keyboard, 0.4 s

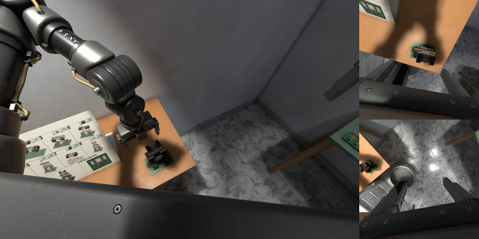R 381 218 213, 0 100 0, 100 0 8, 110. L -140 488 233, -1 100 0, 84 0 54, 110. Camera 739, 0 83 55, 100 0 0

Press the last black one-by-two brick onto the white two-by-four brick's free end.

L> a34 r28 w40
